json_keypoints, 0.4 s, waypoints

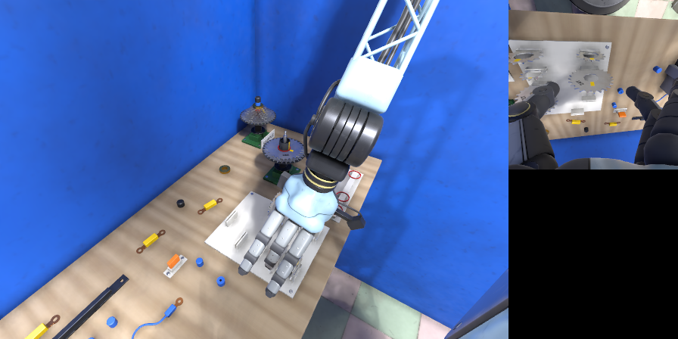R 422 58 117, 12 20 -97, -41 90 13, 116, tips 0 -71 176, 30 125 157, 0 69 178, -30 125 157. Camera 184 282 597, 64 -39 -66, -53 -85 -1
{"arm": {"points": [407.7, 34.4, 233.5, 449.7, -3.2, 107.5, 393.6, 119.7, 125.9], "thumb": [0.0, -70.9, 176.2], "index": [30.3, 124.8, 156.8], "middle": [0.0, 68.7, 178.3], "ring": [-30.3, 124.5, 157.1]}}

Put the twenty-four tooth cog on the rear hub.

{"arm": {"points": [414.4, 44.6, 176.3, 457.1, 6.5, 50.5, 400.8, 129.9, 68.5], "thumb": [0.0, -71.3, 176.1], "index": [30.3, 124.8, 156.7], "middle": [0.0, 69.3, 178.2], "ring": [-30.3, 123.9, 157.8]}}
